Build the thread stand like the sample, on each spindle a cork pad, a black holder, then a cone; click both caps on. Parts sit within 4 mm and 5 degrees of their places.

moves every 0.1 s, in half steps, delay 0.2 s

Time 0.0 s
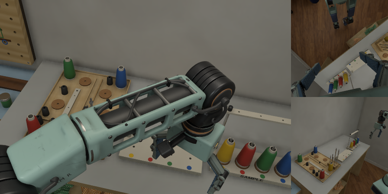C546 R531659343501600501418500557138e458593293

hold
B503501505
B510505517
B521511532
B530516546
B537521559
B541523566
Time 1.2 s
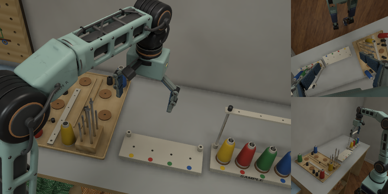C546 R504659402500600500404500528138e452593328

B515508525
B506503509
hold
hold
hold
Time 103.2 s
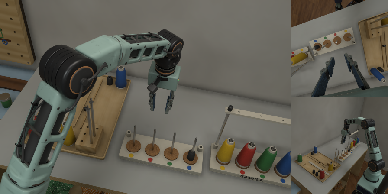C546 R520702435502600505402501522040e465608367

R399522534498500500500
R401520528
R397522527498500502503e457496510
R401522526
R398522523
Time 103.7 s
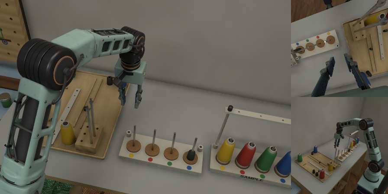C546 R493708445502600504402501522040e454606370

R400520522
R398520521
R396522523498500502500
R398522523
R398522523
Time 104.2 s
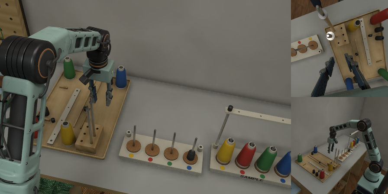C546 R465714451501600503402500522043e444606372

R398522523498498500500
R400522524
R396522523
R400520522
R404522520500500502500
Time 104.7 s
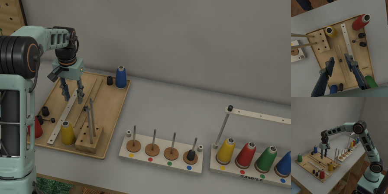C546 R436721457501600501402501521043e433609378

R406528522
R414532519
R424544516498500500500
R443550513
R465546509
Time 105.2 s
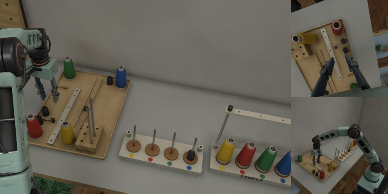C546 R411728462501600500402501522043e423616384

R484534503502500502500
R496518500
hold
hold
hold
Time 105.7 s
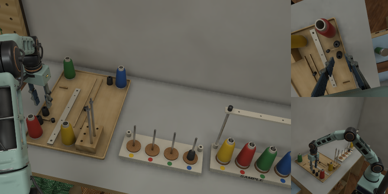C546 R404737463500600499402500522043e418623389

R502516500
R502530500
R500536498
R500530500
R500518500
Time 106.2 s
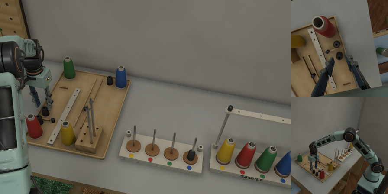C546 R404741463500600500402500522043e418624390

hold
hold
R500500500500500500460
R500500500500500500460
R500500500500500500460
hold
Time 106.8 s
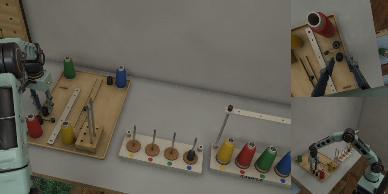C546 R404745463500600500402500522041e418626392

hold
hold
hold
hold
R502478498
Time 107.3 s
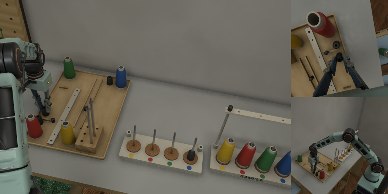C546 R404745463500600500402500522025e418626392

R506454497
R527436490
R552432484
R572440478
R581456473
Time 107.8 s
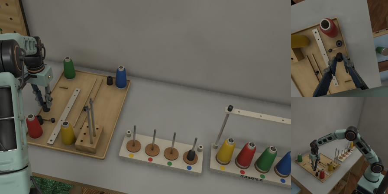C546 R408734462500600500402500522025e419621388

R589466471
R597466468
R597468468
R599468468
R599470468
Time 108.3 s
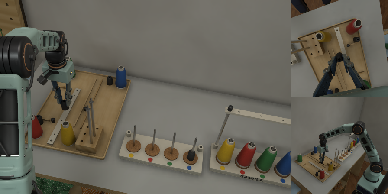C546 R432723455500600500402500522025e430610379

R601470466
R601468466
R601468468
R599468468
R601468468
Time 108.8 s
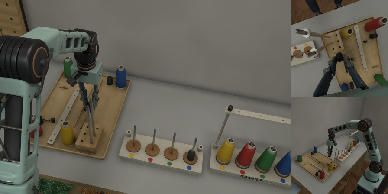C546 R460714446500600500402500522025e441604370

R601468468
R599470468
R599470468
R603468469500500500500
R601468468
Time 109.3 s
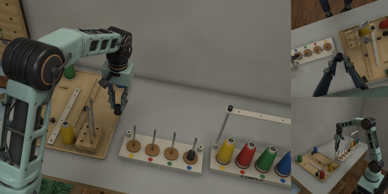C546 R487706437500600500402500522025e449602365

R601468466
R599470468
R601470468
R597474470
R591482472
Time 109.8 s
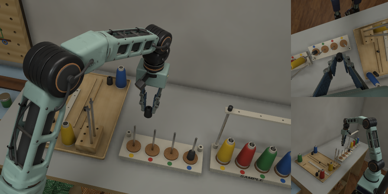C546 R515697429500600500402500521025e459604364

R585498473e539524513
R574516476
R547528486
R521530494
R504518498
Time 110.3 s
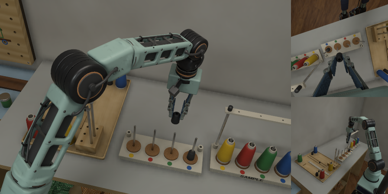C546 R539697421500600500402500521025e472611367

hold
hold
hold
R493514491
R487526483
R491532487
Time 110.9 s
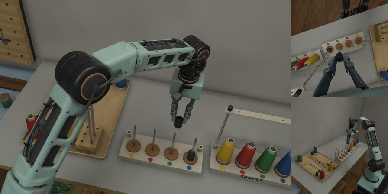C546 R539699421500600500402500521025e472611367

R497534494
R500532498
R500522500
R500508500
hold
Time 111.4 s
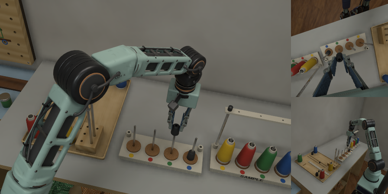C546 R537708419500600499402500521025e472611367

hold
R500520498
R503542494
R504556494
R502560496
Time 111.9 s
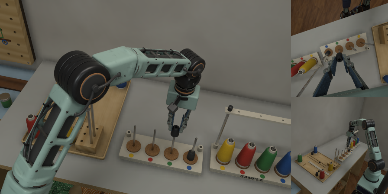C546 R537710418500600500402501521025e472611367

R500572498
R500580500
R498574500
R500558500
R500540500
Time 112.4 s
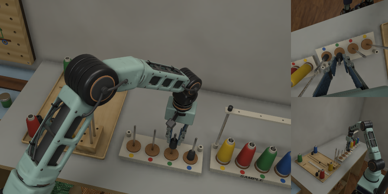C546 R538731418500600499402500521025e477618372

R500526500500500500515
R500512500
R500504500
hold
hold
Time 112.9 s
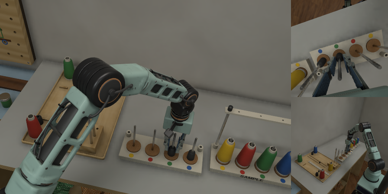C546 R538739418500600499402500521033e479621374

R500498500
hold
hold
hold
R500478500
R500452500
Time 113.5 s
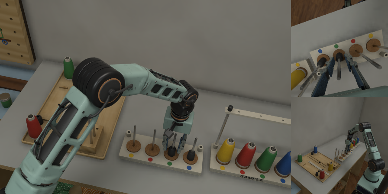C546 R538739418500600499402500521040e479620374

R498422500
R494404503
R487394507
R479394512
R464404521
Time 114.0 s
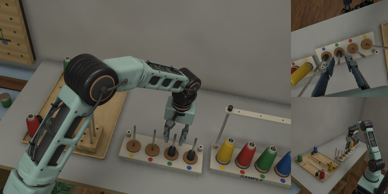C546 R537720418501600500402501521040e473612368

R449416532
R430442544
R416472549
R407498552
R406514548500502500500
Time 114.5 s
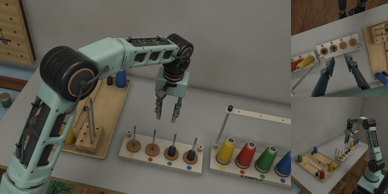C546 R526699425501600500402501521040e465607365

R404520542
R400520538500502500503
R397520533
R397518529
R398518523
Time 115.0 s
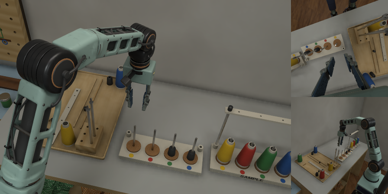C546 R499702437501600500403501523042e454604367

R396520519
R392520517500502502500
R393518513
R395518513
R395520513
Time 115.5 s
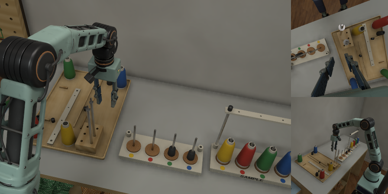C546 R470707443501600499403501524043e444602367

R393520513
R393520513502502500500e457504508
R397520513
R393520513
R397524513
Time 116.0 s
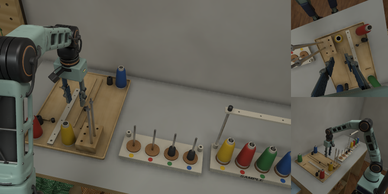C546 R441712446501600500403501525043e434603368

R397532513
R402544514500502500500
R413556511
R429566508
R451568506
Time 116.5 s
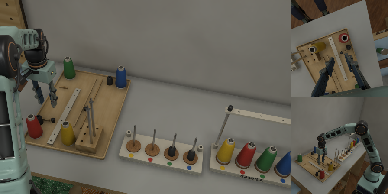C546 R410722450501600499403501526043e421609376

R474558504
R490540501
R498518500
hold
hold
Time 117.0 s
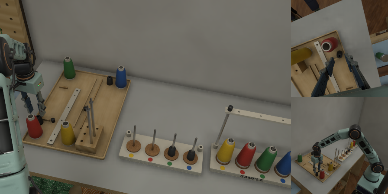C546 R400737451501600499403501526043e417615382

R502500500
hold
hold
R500514500
R500530498
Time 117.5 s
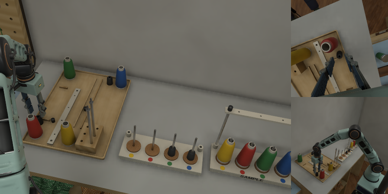C546 R401737451500600500403500526043e417615382

R500536498
R500530500
R500518500
hold
R500500500
